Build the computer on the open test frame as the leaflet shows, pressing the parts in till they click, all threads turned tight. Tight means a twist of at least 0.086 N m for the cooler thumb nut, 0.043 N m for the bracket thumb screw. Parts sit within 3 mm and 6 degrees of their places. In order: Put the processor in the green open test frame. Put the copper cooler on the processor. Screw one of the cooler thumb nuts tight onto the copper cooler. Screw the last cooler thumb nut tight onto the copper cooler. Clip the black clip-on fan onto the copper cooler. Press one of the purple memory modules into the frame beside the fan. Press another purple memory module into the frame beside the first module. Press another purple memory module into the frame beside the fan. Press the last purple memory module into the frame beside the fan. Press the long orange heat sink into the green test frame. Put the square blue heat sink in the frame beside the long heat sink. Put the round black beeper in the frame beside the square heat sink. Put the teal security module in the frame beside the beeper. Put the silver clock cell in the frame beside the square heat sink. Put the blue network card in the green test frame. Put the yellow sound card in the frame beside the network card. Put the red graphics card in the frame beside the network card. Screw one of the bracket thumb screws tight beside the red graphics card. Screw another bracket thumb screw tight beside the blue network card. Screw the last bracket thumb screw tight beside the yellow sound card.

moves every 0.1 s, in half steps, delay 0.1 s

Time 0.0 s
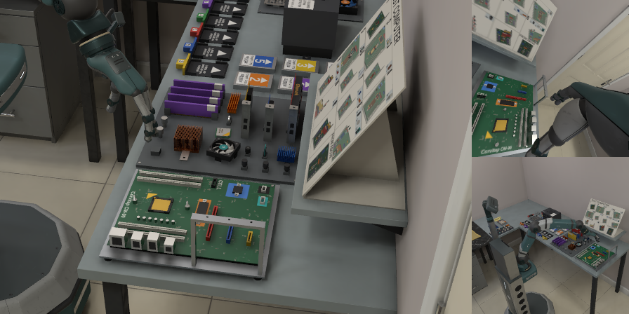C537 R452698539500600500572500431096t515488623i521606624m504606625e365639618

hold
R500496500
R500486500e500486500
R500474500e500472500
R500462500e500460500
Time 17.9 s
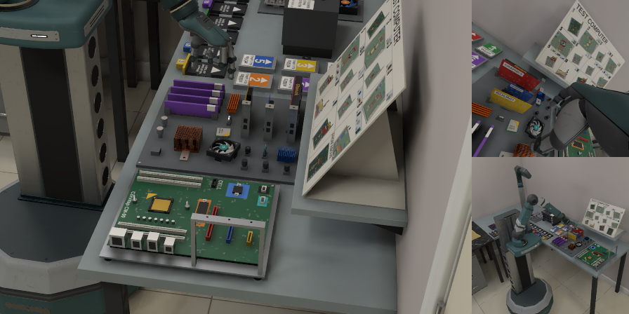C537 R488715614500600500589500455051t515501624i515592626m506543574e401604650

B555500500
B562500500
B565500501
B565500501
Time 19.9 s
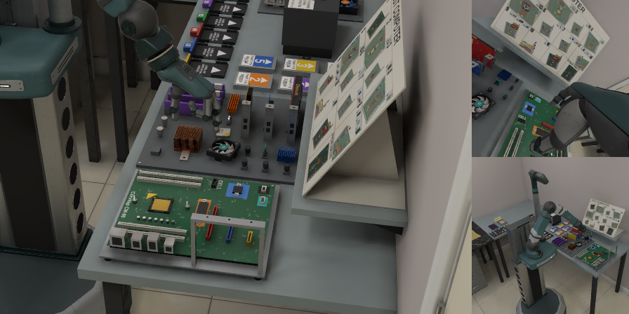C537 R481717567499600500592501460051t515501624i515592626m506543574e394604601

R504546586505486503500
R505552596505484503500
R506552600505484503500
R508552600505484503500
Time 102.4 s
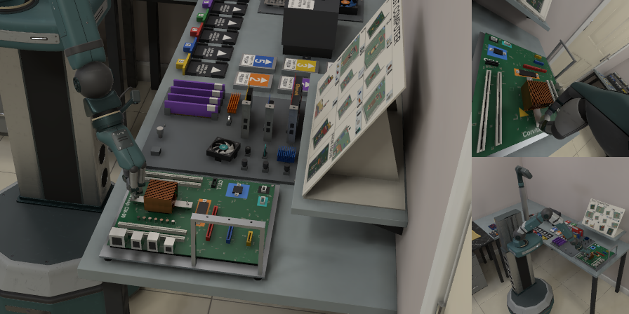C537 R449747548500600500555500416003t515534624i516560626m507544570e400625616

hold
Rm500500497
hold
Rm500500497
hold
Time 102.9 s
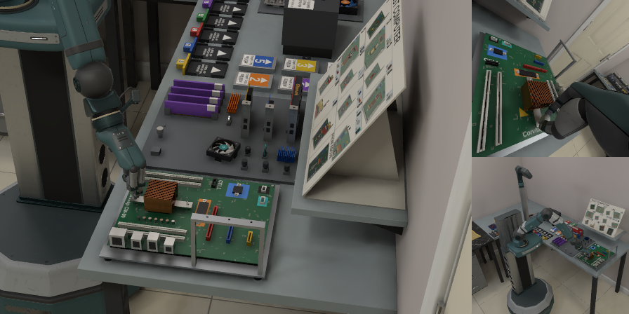C537 R449747548500600500555500416003t515534624i516560626m507544565e400625616

hold
Rm500501498
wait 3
Ri501492498m500500501
Rt500498500i500502500m500500502
Rt500495500i501505500m500500503
Rt496496500i504503500
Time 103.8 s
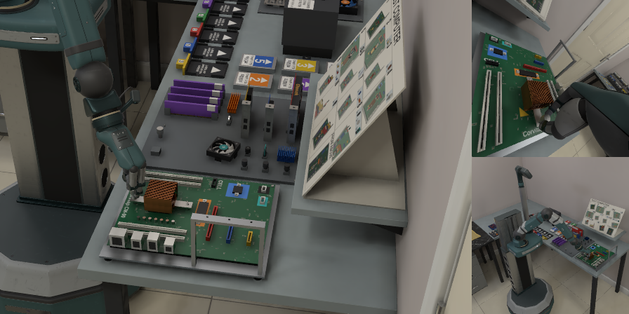C537 R449747549500600500555500416005t515533624i516562626m507545564e400625616

Rt491500500i508500500m500499502
Rt488504500i510496500m500499502
Rt490506500i509494500m500500502
Rt497507500i503494500
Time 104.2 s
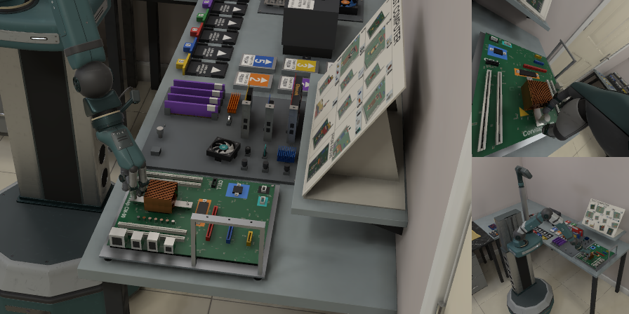C537 R449747549500600500555500416003t503533624i526559626m507544567e400625616

Rt505510499i498492498m500500501
Rt510511498i495489496m500500501
Rt510507499i495491497
Rm500500501
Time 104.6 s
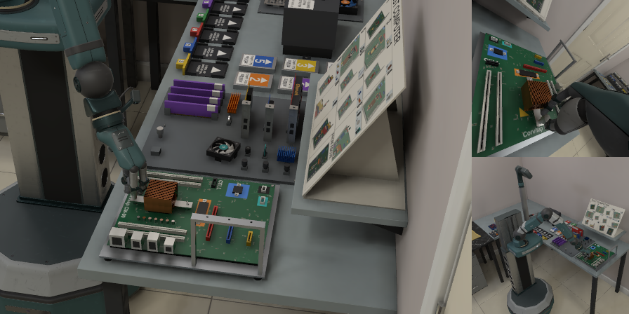C537 R449747548500600500555500416000t506541624i526556625m507544568e400625616

Rt508504499i496492497
Rt509505498i496492496
Ri496491496
Rt510507497i496490496
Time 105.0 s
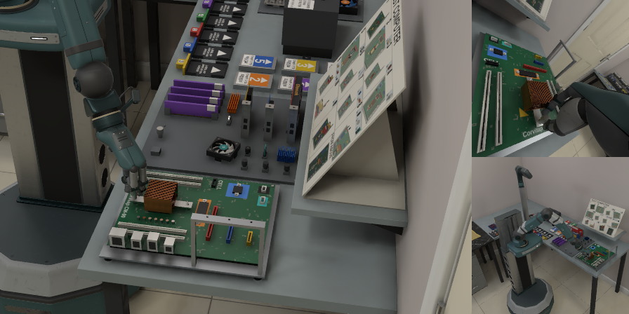C537 R449747548500600500555500416000t509537624i522558626m507544569e400625616

Rt510509497i496490496
hold
Rt508511496
Rt503499500i498500500
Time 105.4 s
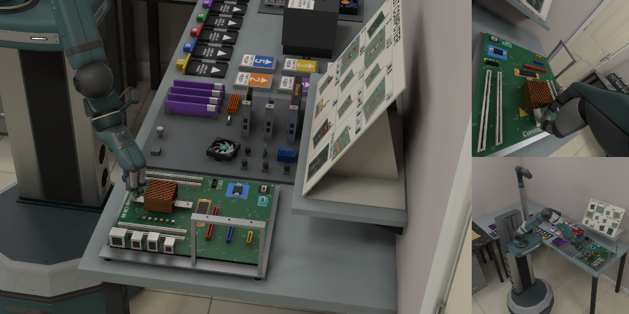C537 R449747549500600500555500416002t513535624i517560626m507544569e400625616

Rt503496500i498503500m500500501
Rt502495500i498504500
R500500500t499496500i501503500
Rt493499500i507501500
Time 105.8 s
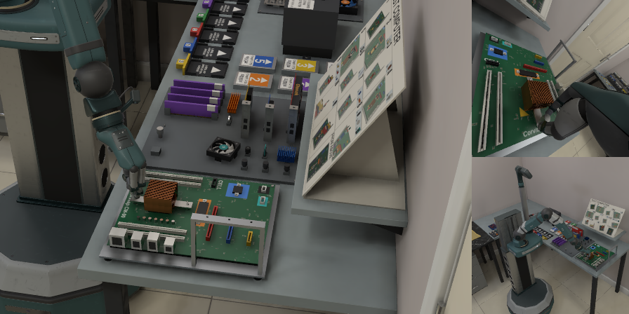C537 R449747549500600500555500416008t516531624i515563626m507544570e400625616

Rt488503500i511497500
Rt488506500i511494500
Rt494507499i506494499
Rt502509499i500493499
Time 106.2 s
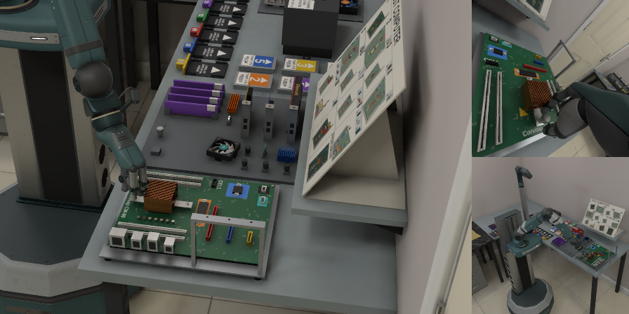C537 R449747549500600500555500416003t503533624i527559626m507544570e400625616

Rt508511498i496490497
Rt509511499i495489497
Rt509506499i495492497
Rt509506499
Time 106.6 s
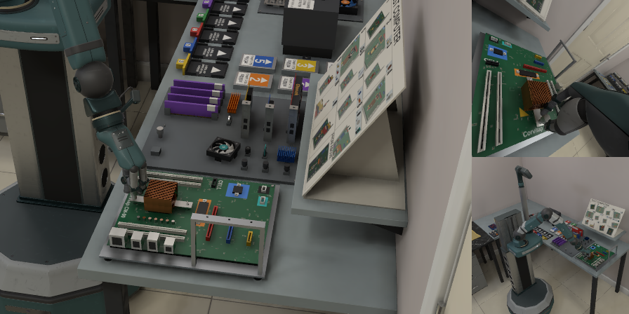C537 R449747549500600500555500416000t506540624i525555626m507544570e400625616

Rt509506498
Rt510507497i496492496
R498500501t510508497i495491496
Rt510509497
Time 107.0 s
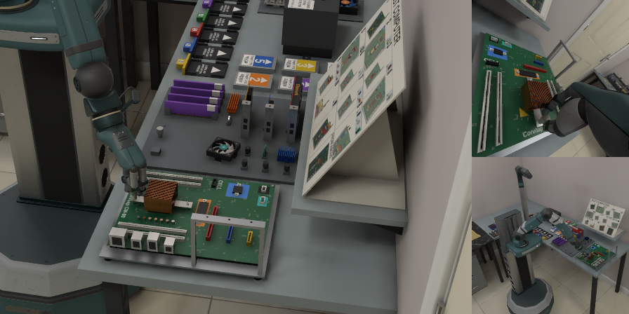C537 R449747549500600500555500416000t509536624i522558626m507544570e400625616

Ri497489496
Rt508511496
hold
Rt503498500i499502500
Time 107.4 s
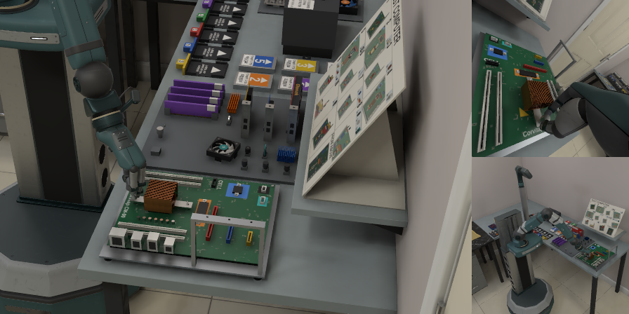C537 R449747548500600500555500416002t514534624i517560626m507544570e400625616

Rt502495500i499505500
Rt500495500
R500500500t495497500i504502500
Rt490501500i509498500
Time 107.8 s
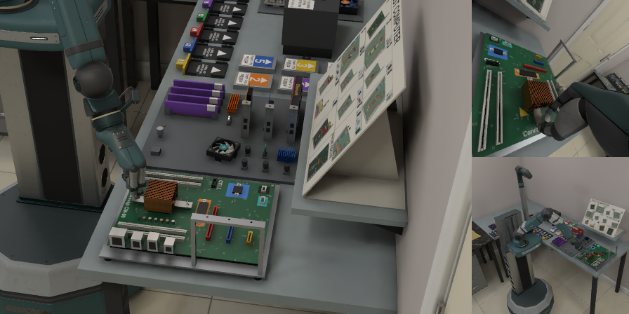C537 R449747549500600500555500416009t516530624i516564626m507544570e400625616

Rt487505500i511495500
Rt491507500i508494500
Rt498508499i502494499
Rt506511499i497491498
